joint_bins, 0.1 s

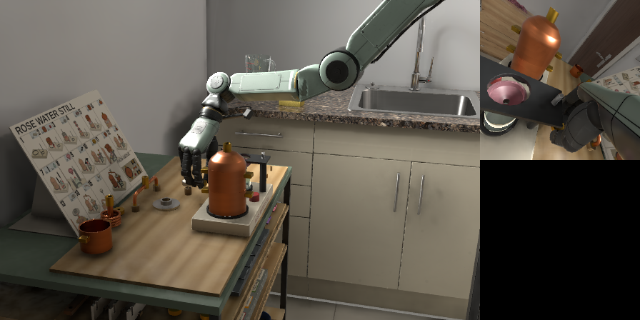R joints 9 33 50 37 -77 -85, 683 30 922, 0 0 -100, 35 94 0, 21, tips 19 34 149, 31 74 151, 8 75 150, -13 51 68. Torso joints 838. Base. Camera 222 1445 1504, 23 -91 -33, -97 -24 1

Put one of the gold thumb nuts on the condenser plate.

128 125 146 127 116 138 14 128 128 128 128 127 128 128 128 128 128 128 128 128 128 128 128
